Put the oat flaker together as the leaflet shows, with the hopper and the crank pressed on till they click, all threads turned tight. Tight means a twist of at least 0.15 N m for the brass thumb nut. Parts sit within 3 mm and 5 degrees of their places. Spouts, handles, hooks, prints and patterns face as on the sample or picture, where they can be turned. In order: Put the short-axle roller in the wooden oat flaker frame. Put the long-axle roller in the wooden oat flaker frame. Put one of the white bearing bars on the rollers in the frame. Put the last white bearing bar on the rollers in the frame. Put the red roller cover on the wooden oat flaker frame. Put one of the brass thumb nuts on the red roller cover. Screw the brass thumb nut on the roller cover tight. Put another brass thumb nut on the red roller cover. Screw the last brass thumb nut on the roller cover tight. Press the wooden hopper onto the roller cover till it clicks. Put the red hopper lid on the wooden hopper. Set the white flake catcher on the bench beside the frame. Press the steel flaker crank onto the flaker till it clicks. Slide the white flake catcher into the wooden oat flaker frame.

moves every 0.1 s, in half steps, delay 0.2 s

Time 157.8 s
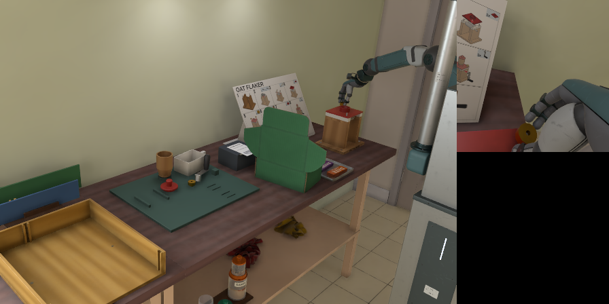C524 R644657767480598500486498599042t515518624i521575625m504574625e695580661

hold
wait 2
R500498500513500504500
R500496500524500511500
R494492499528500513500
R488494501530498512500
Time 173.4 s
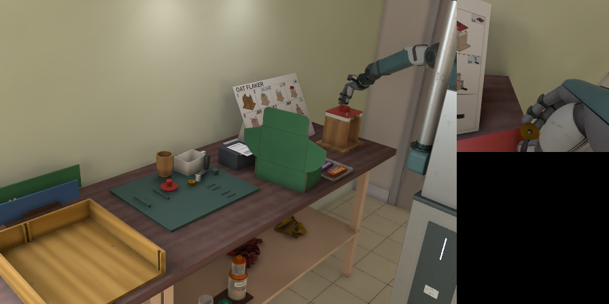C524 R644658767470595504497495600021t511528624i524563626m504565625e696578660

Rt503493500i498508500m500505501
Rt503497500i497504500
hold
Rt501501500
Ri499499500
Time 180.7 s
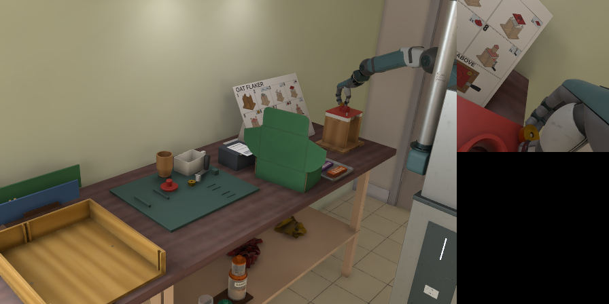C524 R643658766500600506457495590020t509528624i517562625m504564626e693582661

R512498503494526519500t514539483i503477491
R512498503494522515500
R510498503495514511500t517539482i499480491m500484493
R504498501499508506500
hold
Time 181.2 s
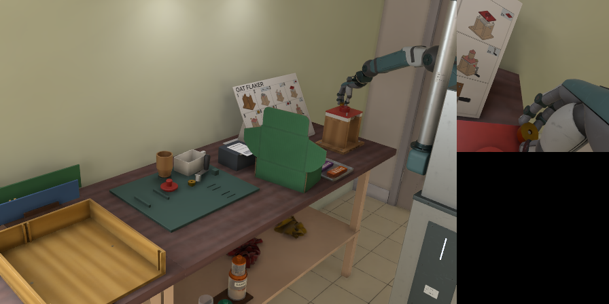C524 R644658767485599502479495598016t509530624i528559625m504564626e694581661

Rt516537482i496478490
hold
Rt513529489i499482493m502488495
Rt504511498i502492498m501496499
Rt499500500i502500500m500501500
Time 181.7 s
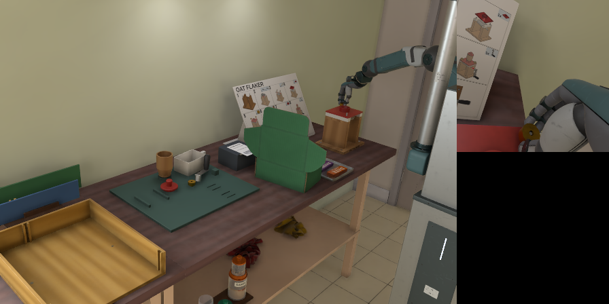C524 R643658766484599502479495598019t510529624i518563625m502563625e694580661

Rt498497500i501503500m500504500
R504498501500500500500t499496499i500505500m500506500
Rt503491500i500511500m501511500
Rt505493500i499511499m501507500
Rt505496501i499505500m502503500
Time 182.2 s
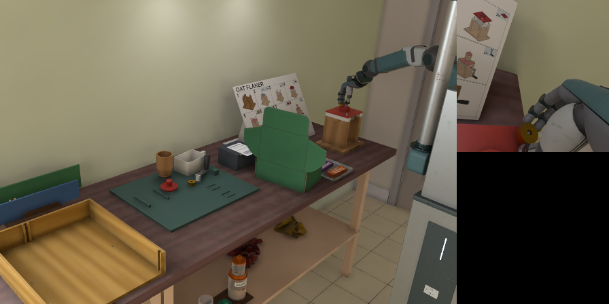C524 R644658767484599502480495598027t508525624i522567626m502568626e694580661

Rt504500501
Rt502501500i500498500
hold
Rt501501500
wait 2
R500500498503488492500
R498500498506476481500
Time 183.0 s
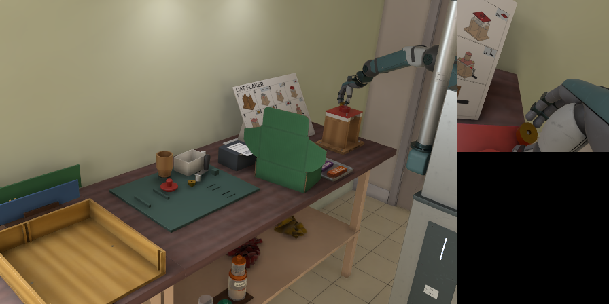C524 R644658767484599502480495598037t515521624i521573625m504573626e694580661

R496500499507472479500
R496500499507472479500
R498500496509472479500
R498500496510472481500
R498498496512472480500
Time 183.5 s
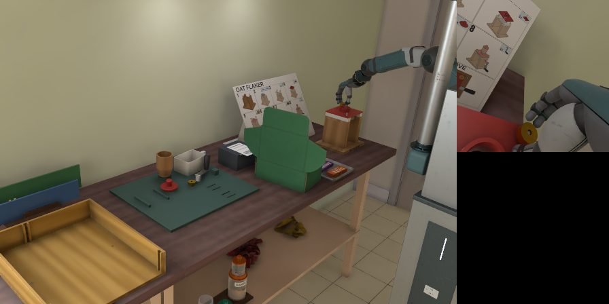C524 R644658767500600506458494591037t515521625i521573625m504573626e693582661

R498500496514472480500t500506500i500495500m500493500
R498500496514472482500t500512500i500489500m500487500
R498500496512476482500t500512500i500489500m500487500
R498500498507486489500i500489500m500494499
R500500498502496498500t501508497i500496498
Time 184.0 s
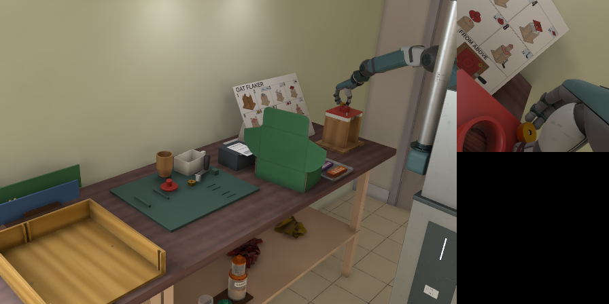C524 R644658766515597520435494576024t515527625i521566625m504565626e692580660

R502500500495510507500t502524491i499487495m500493496
R502500502490520515500t504537483i499478490m501488494
R502498504488526518500t505539481i499475489m501486493
R502498504488526518500t506540481i499474489m501485493
R502498504488526518500
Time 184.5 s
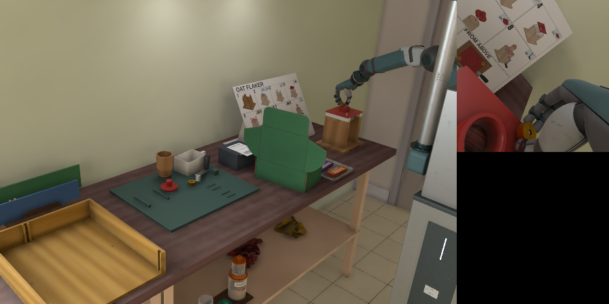C524 R644658766513598518437494578020t514529624i521565625m504564626e693580660

R500498504488528520500t508539481i494477490m500485494
R502498504490528519500t510539480i489484492m500484493
R502498504493526521500
R507498505494528521500t513539481i494481492
R511498507494526521500
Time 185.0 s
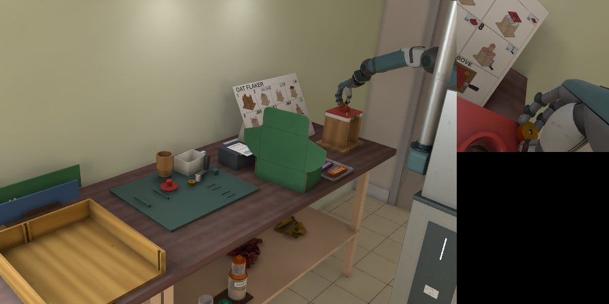C524 R643658766497600505462495592017t509530624i524560624m503565625e693581661

R511498507494522515500t518539481i498481491m503481492
R511498507495514511500
R511498505499508506500
R511498505t520540481i497481491
hold
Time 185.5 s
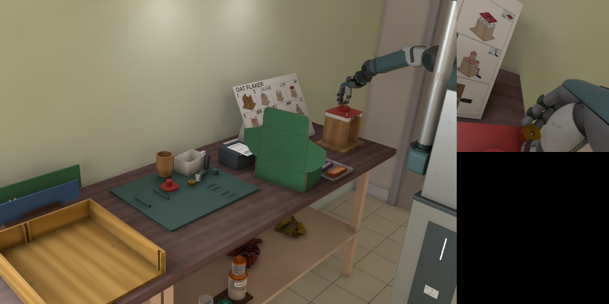C524 R643658766485599502478495597017t507530623i523559624m504566625e694580661

R504500503
Rt518540480i497477490m500482493
Rt515531488i497483493m499487495
Rt506511498i500494498m500495499
Rt500499500i502500500m501501500
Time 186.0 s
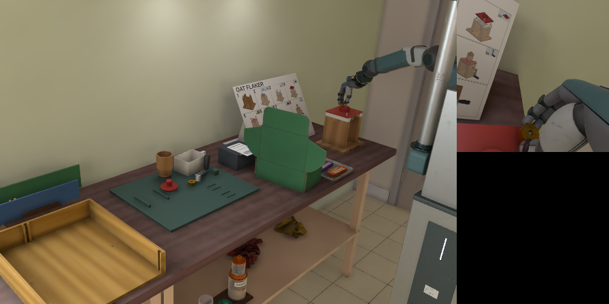C524 R643658766484599502479494598019t509529624i521562625m505565625e694580661

Rt499498499i501503500m501504500
Rt500496499i501505500m501506500
Rt503491500i500511500m500511500
Rt505491500i499511500m499505500
Rt505496501i498506500
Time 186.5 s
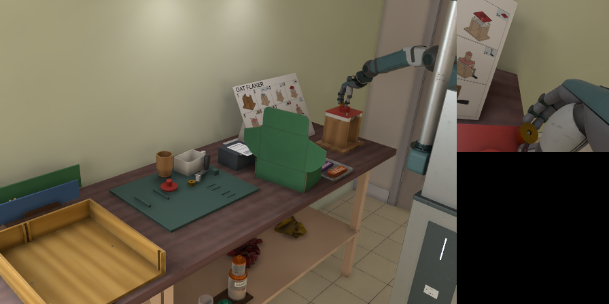C524 R644658767484599502480495598028t509525623i523566625m505569625e694580661

Rt503500501i499501500
Ri499498500
Rt501502500
hold
hold
R498466496
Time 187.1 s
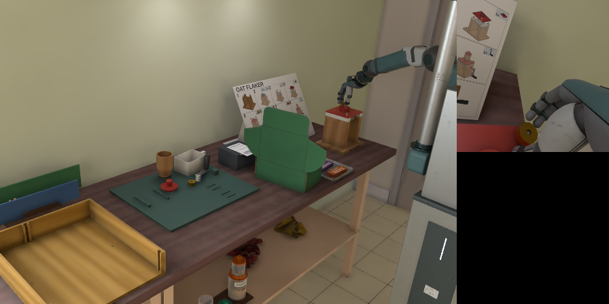C524 R644658767484599502480495598037t515520624i521573625m504573625e694580661

R493432493504498501500
R479422480513496506500
R464430468519494510500t500497500i500503500m500502500
R453438459524492513500
R448442456526492515500m500502500
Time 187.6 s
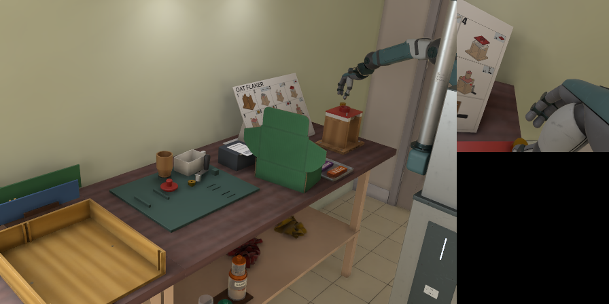C524 R641645764480598508478487597037t515521624i521573625m504573625e695573657

R448444456526492515500
R446446456526492515500
R447446458524490515500
R449448458524492515500
R457456465520492516500
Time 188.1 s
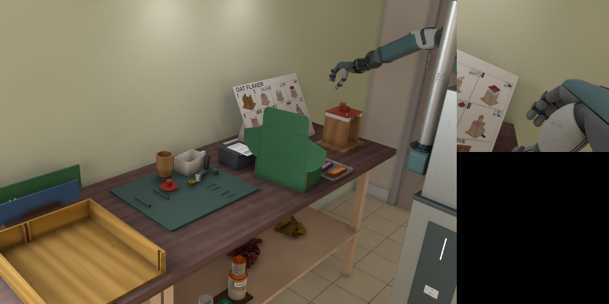C524 R626629754466589529474461589042t515518624i521576625m504575625e694559645

R466466472516494512500
R478480483509496507500
R485488490504498503500
R493494495
R498498498
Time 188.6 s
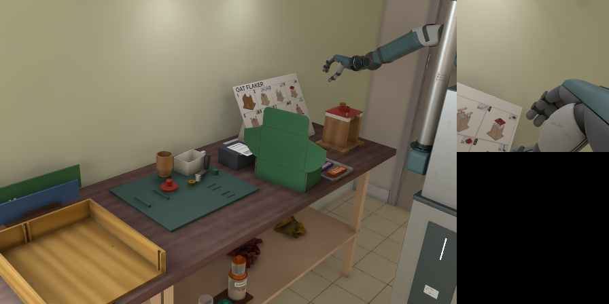C524 R617619747455580540475446580042t515518624i521576625m504575625e693554638

hold
hold
hold
B495500498
B486500495
R498498496502500500500 B476500492
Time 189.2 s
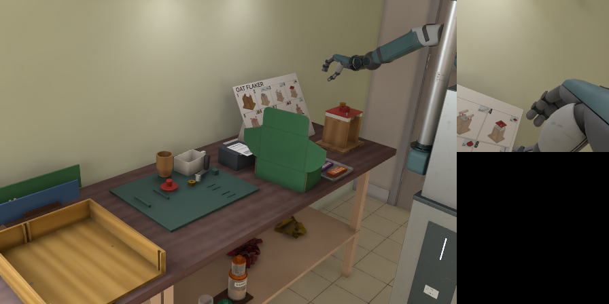C524 R616619746455580540475446580042t515518624i521576625m504575625e693554638

B467500489
R500500498 B459501486
B452501482
B445501482
B439501481
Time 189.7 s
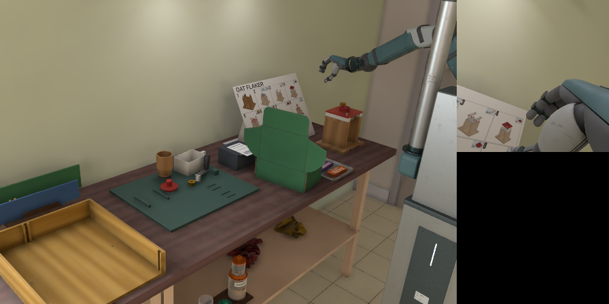C524 R610619738457580542478445581042t515518624i521576625m504575625e681554626

R500498500 B435501478
B433502477
B432502476
B432501478
B434501479
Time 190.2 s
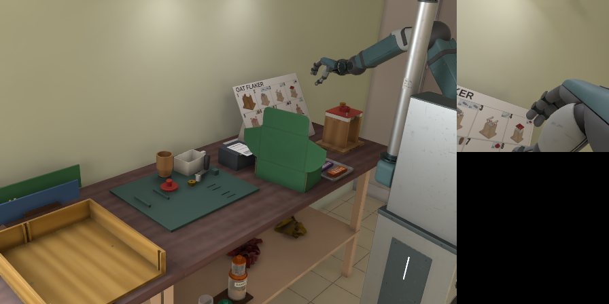C524 R598619725460580546485445582042t515518624i521576625m504575625e663554609

B437501478
B441501479
B447501482
B454501484
R500500500 B462501488
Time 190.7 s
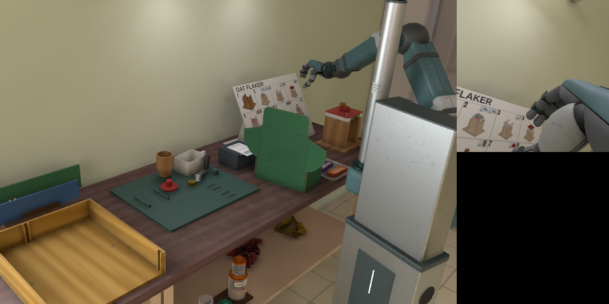C524 R584619711464580549491445583042t515518624i521576625m504575625e639554590

B470501491
B479500494
B489500497
B497500503
B501500513
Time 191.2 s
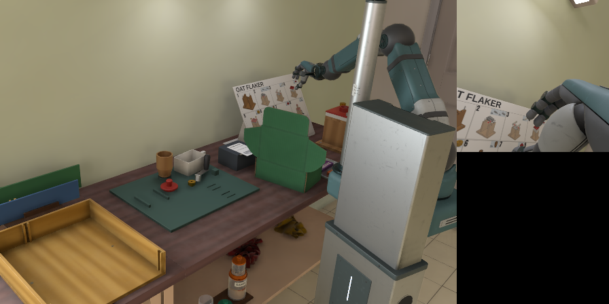C524 R576619705466580550494445583042t515518624i521576625m504575625e625554581

B501500528
R496500499 B500500542
R496500499500500500500 B500500555
R498500498 B500500564
B500500569
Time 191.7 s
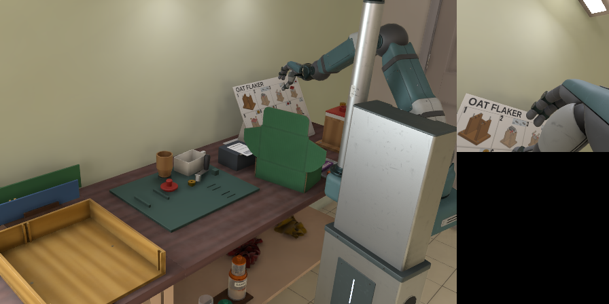C524 R554619697460580545484445582042t515518624i521576625m504575625e617554580

B500500571
B500500571
B500500567
B500500559
B500500548
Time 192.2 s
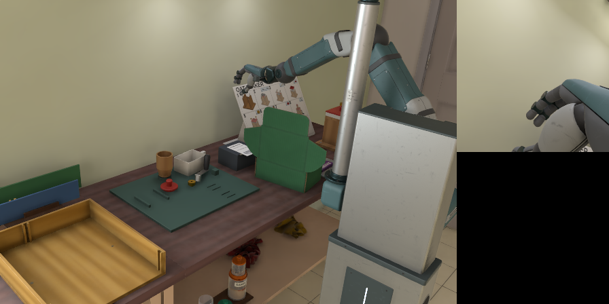C524 R513619674450580534465445576042t515518624i521576625m504575625e604554576

B500500536
R502500500 B500500522
R502500502
R502498502
hold
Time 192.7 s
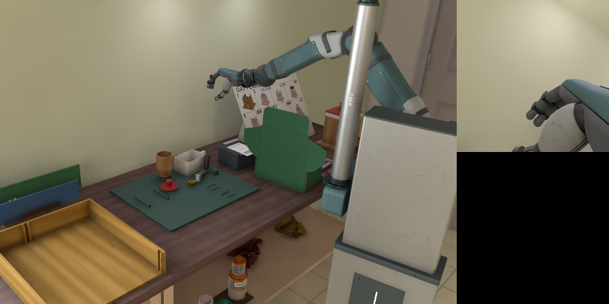C524 R493619655446580527455445570042t515518624i521576625m504575625e596554571

hold
hold
R490538483493498493500
R480576468486494488500
R473590461484494486500
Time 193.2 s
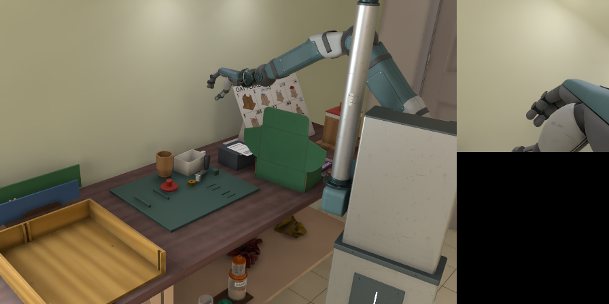C524 R493622655448581525453448571042t515518624i521576625m504575625e595555571

R475590461482494484500
R477590460484494484500
R475590461484494484500
R473590461484494484500
R473588459484494484500
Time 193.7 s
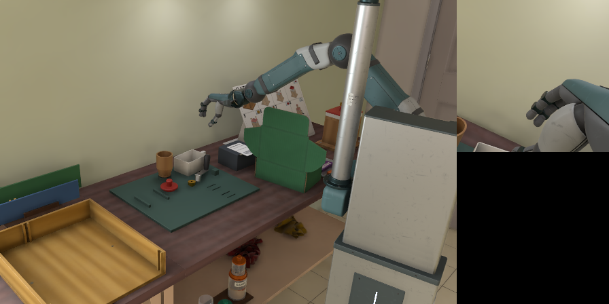C524 R487645645458590511444465575042t515518624i521576625m504575625e588561573

R475590459486494484500
R475590461486494482500
R475590461486494482500
R475586463486496484500
R480572466488496487500
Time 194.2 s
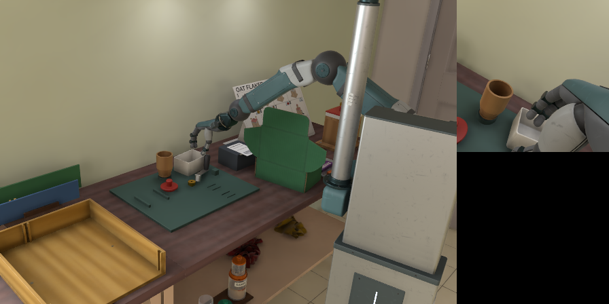C524 R481670634474596495436486575042t515518624i521576625m504575625e578574575

R485554476493496489500
R490536483495498493500
R493520491498500496500
R498508496
R500502498500500500500
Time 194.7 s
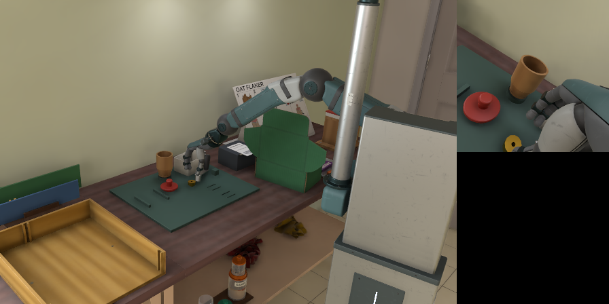C524 R477686626484598486432499574042t515518624i521576625m504575625e570587575

hold
hold
R502520500
R502540500
R500544500
R498536500500500500500
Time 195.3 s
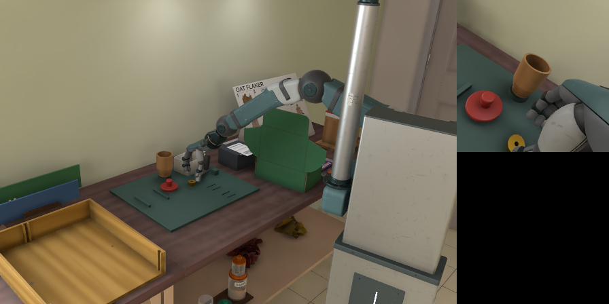C524 R476688626484598486432500574042t515518624i521576625m504575625e569589575

R500524500
R502514500
R500504500
hold
hold
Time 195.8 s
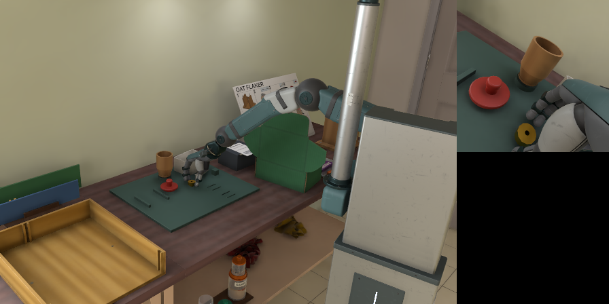C524 R476697626485598486432500574042t515518624i521576625m504575625e568595576

hold
Rt500512500i500489500m500488500
hold
Rt500512500i500488500m500487500
Rt500506500i500491500m500495500
Rt501503499i500499499m500500499
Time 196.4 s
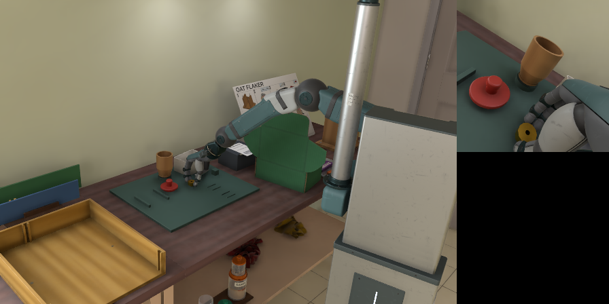C524 R476697626485598486432500574023t515527625i521566626m504565626e568595576

Rt501508497i500498498m500500498
Rt501511496i500496497m500499498
Rt501509497
Rt501509498i499492498m500496499
hold
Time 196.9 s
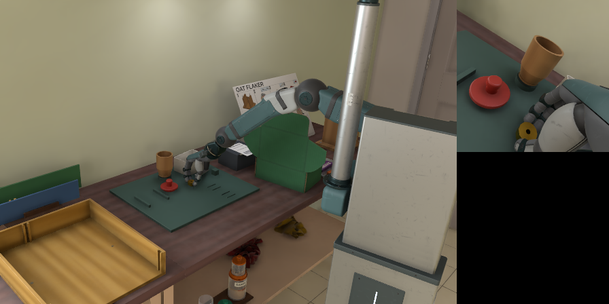C524 R476697626485598486432500574022t515529624i521566625m504565625e568595576

hold
Ri500493499
hold
hold
hold
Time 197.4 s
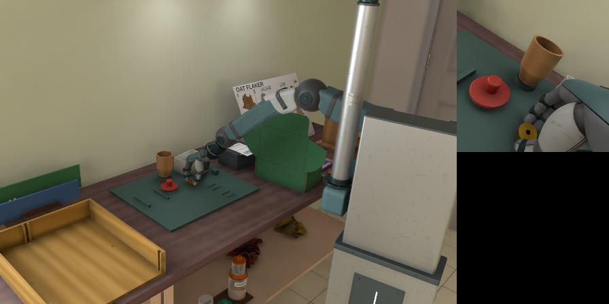C524 R476697626485598486432500574022t515528624i521566625m504564625e568595576

R500474498
R502446502
R512426513502502504500
R523420527505506507500
R533416540507508511500
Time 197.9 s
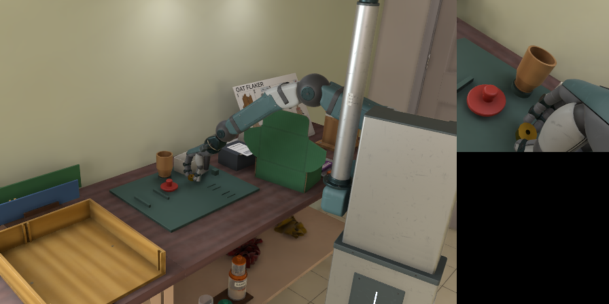C524 R477689626484598487433499574022t515528624i521565625m504564625e569591576

R538414550510510513500
R543412553510510515500
R543414555510510515500
R543414555512510515500
R543414555512510515500
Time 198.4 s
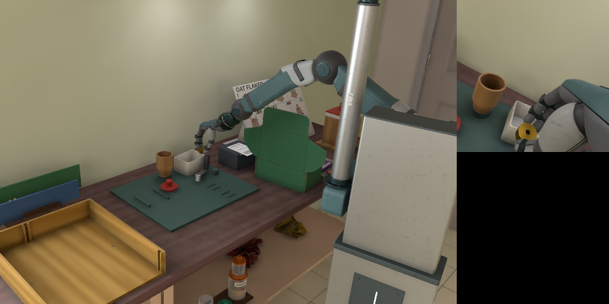C524 R487664641470595498441484579022t515528624i521565625m504564625e581571576

R543414553512510513500
R543414555512510513500
R543414555512512513500
R543416555512512513500
R547418557514512512500
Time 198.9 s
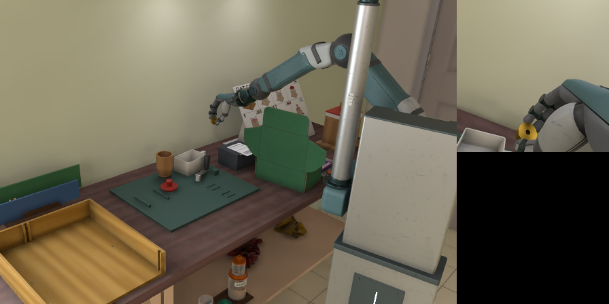C524 R496642654459591510451469581022t515528624i521565625m504564625e590562576

R551422558514512512500t500510498
R558430559511512511500
R566436560511514509500
R574446563509514507500
R578456565507516505500
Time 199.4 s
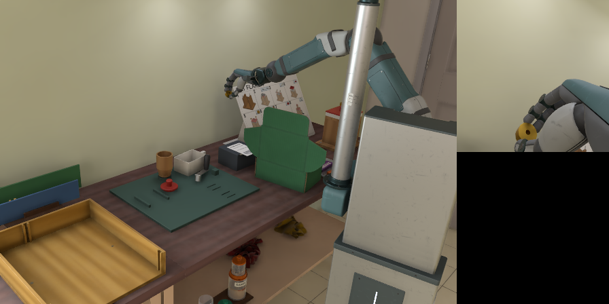C524 R510621671452584525465455582022t515528624i521565625m504564625e600554575

R582468564506516503500
R588480564504516501500
R592488563502518502500
R594494561502518502500
R594498561500516500500
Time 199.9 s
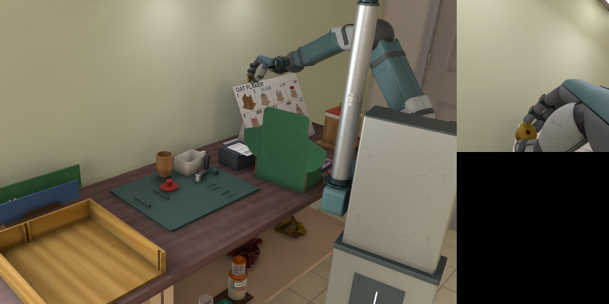C524 R532612688453580537479449584022t515528624i521565625m504564625e608551577

R594500561500516498500
R596502561500516500500
R596504559500518500500
R598508557498516498500
R597512553496516497500
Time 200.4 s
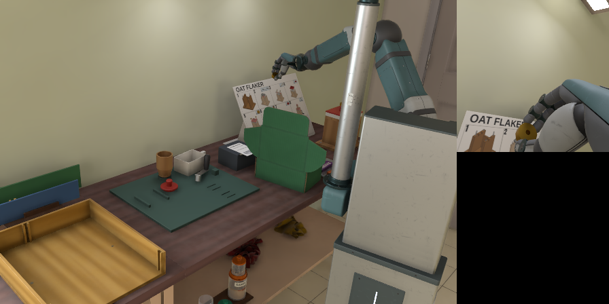C524 R560612706460580544494449586022t515528624i521565625m504564625e617552584

R599520548492516497500
R600526546490516497500
R600532542488516497500
R599538536483516496500
R597544533481514496500
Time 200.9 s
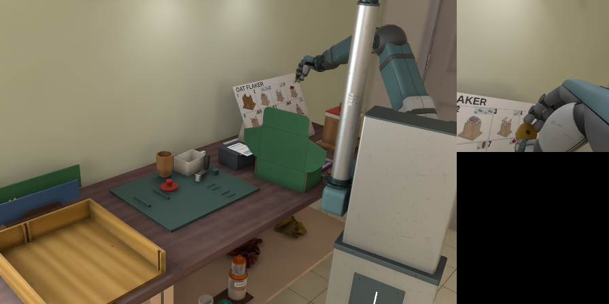C524 R583617718468584543505456590022t515528624i521565625m504564625e622556589

R596548529481514496500
R596554525479514496500
R595556523477514497500
R595556523475514497500
R593556523475514497500
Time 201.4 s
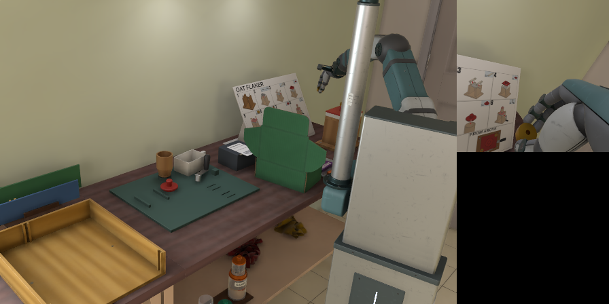C524 R609631726476592531516473595022t515528624i521565625m504564625e629563598

R593558523478514499500
R591556521478512499500
R577546517482510500500
R560534513486508500500
R539522507492506501500
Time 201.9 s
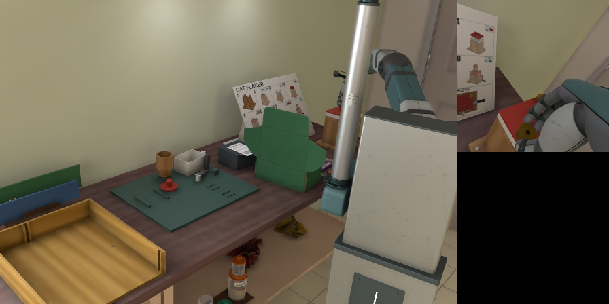C524 R634647731480597512528494596022t515528624i521565625m504564625e638579609

R525512505496504500500
R512504503
hold
hold
hold
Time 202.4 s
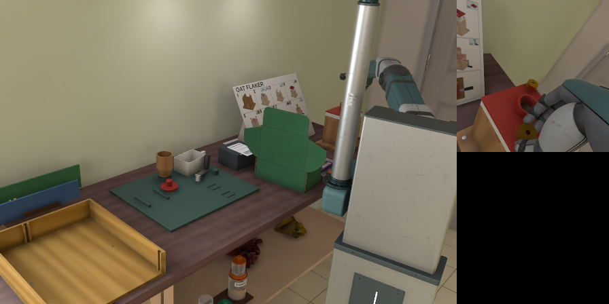C524 R641651733480598507532500595022t515528624i521565625m504564625e642590613

R502500500502502500500
R502502500504502501500i499492498m501498500
R502506498
R500512498
R500514500
R500512500
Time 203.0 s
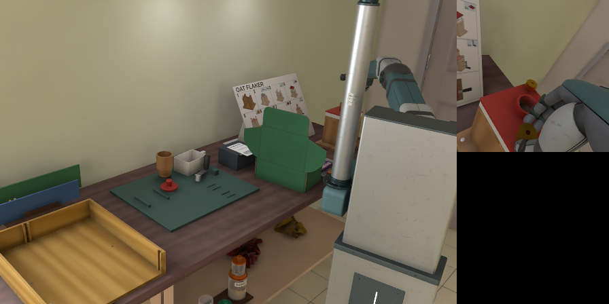C524 R641652733480597509533498595022t515528624i521565625m504565626e642588612

R500508500
hold
hold
hold
hold
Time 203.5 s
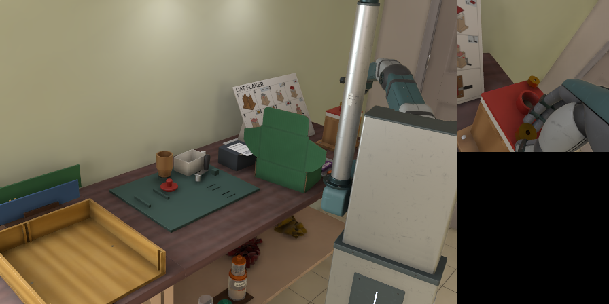C524 R641655733480597509532498595022t514528624i521565625m505564626e642589613

R500502500500498498500
R500506500
R500510500
hold
Rt502510497i499493498
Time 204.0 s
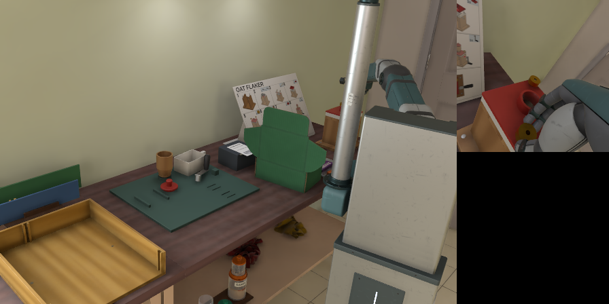C524 R641656733480598509532498595022t514528624i521565625m505564626e642590613

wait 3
Rt501508498i500495498
Rt500503500i500498500m500499500
Rt500499500i500501500m500501500
Rt500497500i500503500m500504500
R500500500t500495500i500505500m500506500
Rt501490500i500510500m500511500
Rt501493500
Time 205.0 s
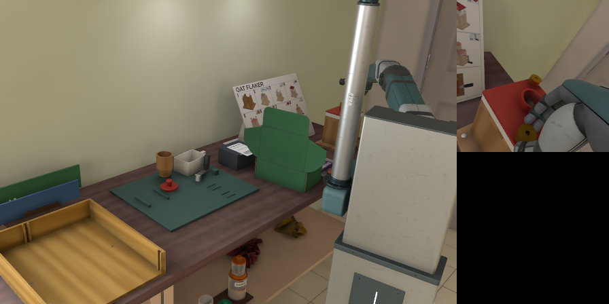C524 R641656733480598509532498595027t514525624i521567625m505567626e642590613

Ri500505500
hold
hold
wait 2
R502498500512500499500
R500498500526500499500
